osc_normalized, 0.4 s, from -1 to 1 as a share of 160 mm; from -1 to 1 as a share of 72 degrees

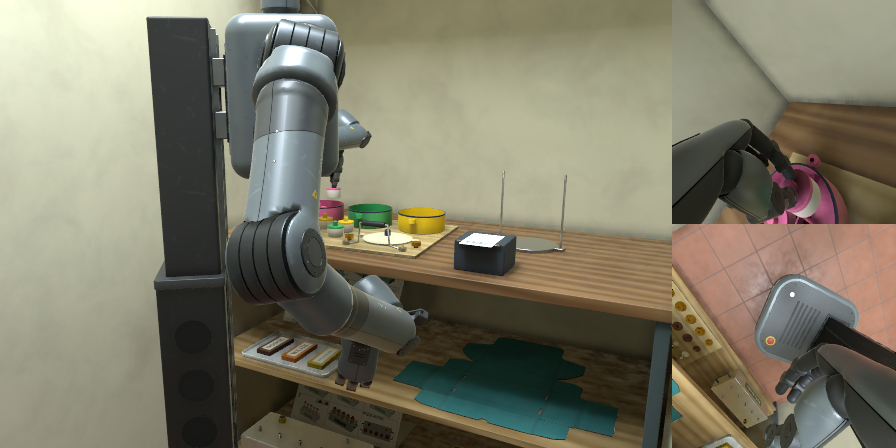R 190 -6 751, 14 92 -36, -29 -31 -91, 35, tips 17 21 124, 26 72 125, 6 73 124, -15 73 121. L 257 856 971, 0 -2 -100, 33 -94 2, 0, tips 16 -36 123, 25 -59 125, 6 -45 64, -14 -42 56. Base. Camera -7 -1023 1244, 14 97 -21, 99 -15 -1

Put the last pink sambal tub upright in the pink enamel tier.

[0.000, 0.000, 0.000, 0.000, 0.000, 0.000, 0.28, 0.000, 0.000, 0.000, 0.000, 0.000, 0.000, 0.000, 0.000, 0.000, 0.000, 0.000, 0.000, 0.000, 0.000, -0.036, 0.000, 0.000, 0.000, 1.00, 0.000, 0.000, 0.000, 0.000, 0.000, 0.000, 0.000, 0.000, 0.000, 0.000, 0.000, 0.000, 0.000, 0.000, 0.000]
